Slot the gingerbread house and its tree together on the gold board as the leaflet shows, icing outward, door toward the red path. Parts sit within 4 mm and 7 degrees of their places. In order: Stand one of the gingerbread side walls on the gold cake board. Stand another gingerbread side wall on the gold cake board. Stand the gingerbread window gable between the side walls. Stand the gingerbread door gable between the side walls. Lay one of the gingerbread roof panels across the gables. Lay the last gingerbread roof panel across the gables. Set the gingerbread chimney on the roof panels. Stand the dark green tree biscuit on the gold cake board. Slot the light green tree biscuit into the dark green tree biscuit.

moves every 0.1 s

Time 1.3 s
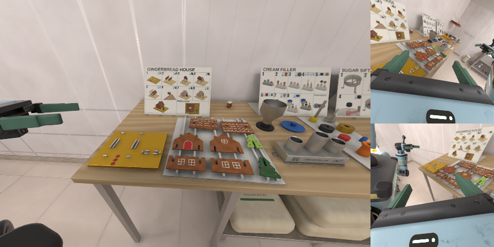C534 R572530258422522558559498581110e625530150 L432535317590513542544480412110e382601269 E519533

hold
R500497500 L500497500e496496496
R500489499e501493500 L500490499e490487490
R500481499501500500500e502488500 L499481499501500500500e487477487
R499475499e502483501 L499475499e487471489
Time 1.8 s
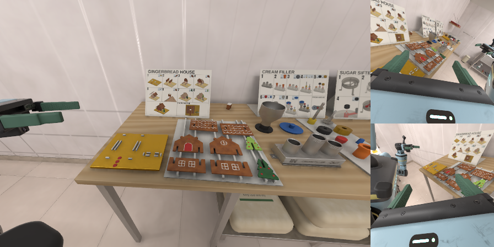C534 R572529259422521558559498581110e626532152 L433534318590512542544481412110e379601267 E519533

R500473500e503482502 L500472500e487469491
R500476500e502482502 L500475500e490471492
R500480500e502481501 L500481500e493476491
R500487501499500500500e502482500 L500488501499500500500e497482489
R501496502e501489501 L501496501e498490491
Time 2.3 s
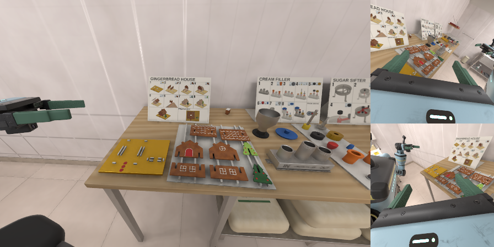C533 R573530263422522558559498581110e628534156 L434535321590512542544480412110e376598266 E519533

L501501501e499498495
hold
hold
hold
B502500501
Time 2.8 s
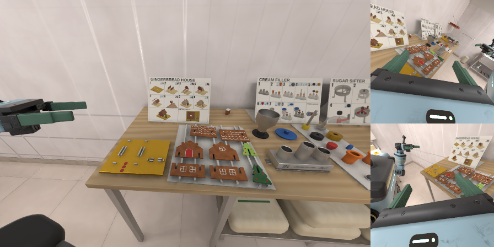C534 R573531263422522558559498581110e628533156 L434536322590513542544480412110e376598265 E519533

R500500500 B510499507
B524498518
B539498529
B551498537
B557497541
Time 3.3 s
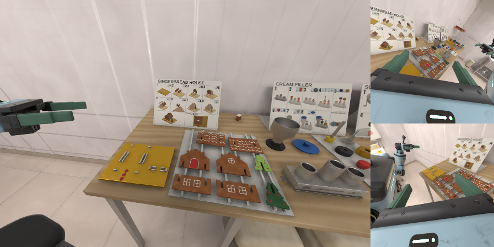C534 R573531263422522558559498581110e626533151 L434536322590513542544480413110e375598263 E519533

B560497543
B558497542
B551498538
B540498530
B527499520
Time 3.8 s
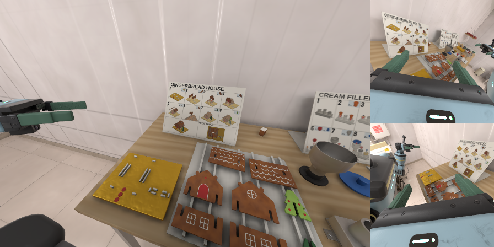C534 R573531263421522558559499581110e627533153 L434536321590513542544480413110e375597263 E519533

B512499509
hold
hold
hold
hold
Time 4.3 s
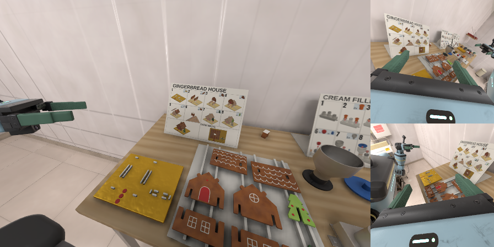C533 R573531263422522558559498581110e628533156 L434535322590513542544480412110e376598265 E519533

hold
hold
hold
hold
hold
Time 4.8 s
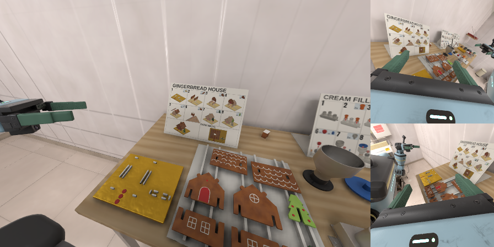C534 R573531263422522558559498581110e628533156 L434536322590513542544480412110e375598265 E519533

E494507
E474529
E449557
E431576
E432574
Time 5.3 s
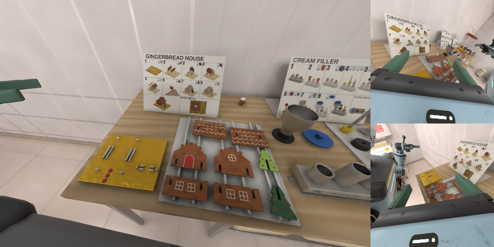C547 R565526279411522541541498591110e640529186 L416531308579513560561480423110e371593240 E507546

E453551
hold
hold
hold
hold
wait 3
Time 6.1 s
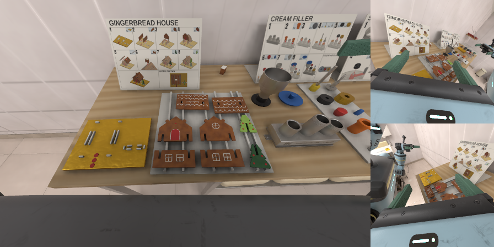C554 R558524288407522530530498595110e645526205 L408528299571513569570480431110e370590226 E500554

Re501505502
Re503512504
Re503513505
Re502512506
Re502511505
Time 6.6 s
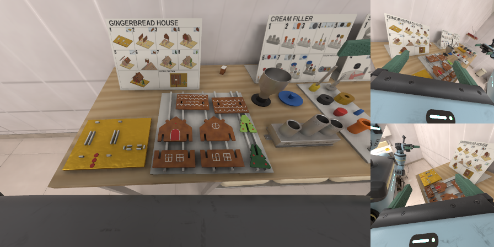C554 R558524288407522530530498595110e646531206 L408528299571513569570480431110e370590226 E500554

Re502510504
Re501509505
hold
hold
hold
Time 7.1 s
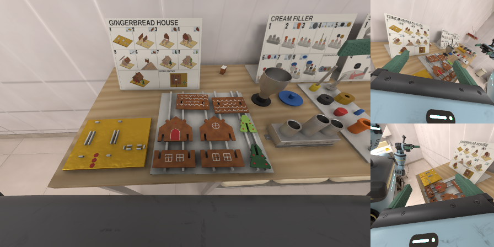C554 R558524288407522530530498595110e646535208 L408528299571513569570480431110e370590226 E500554

hold
R495502500500500498500 L505503504498502502500
R489506500499499495500 L511507510494505504487
R478512500498497490500 L521512519489509508500
R471516500498497487493 L528516524486511511470
